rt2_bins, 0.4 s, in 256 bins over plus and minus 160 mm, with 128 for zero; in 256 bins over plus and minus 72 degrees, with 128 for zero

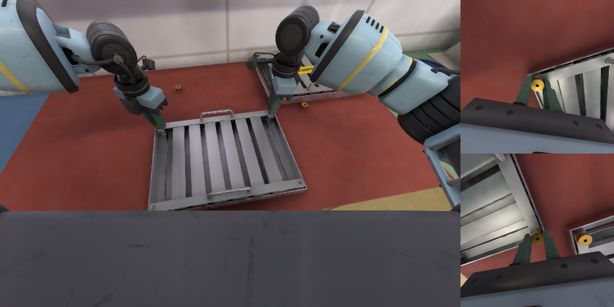R 570 -135 60, -1 2 -100, 100 2 -1, 24. L 507 225 56, -1 0 -100, -38 -93 0, 24. Base. Head 0 60. Camera 190 1 419, 50 0 -87, 0 -100 0

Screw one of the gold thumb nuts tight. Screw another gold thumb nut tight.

0 128 128 128 127 129 44 219 128 128 128 128 128 44 218 128 128 128 128 128
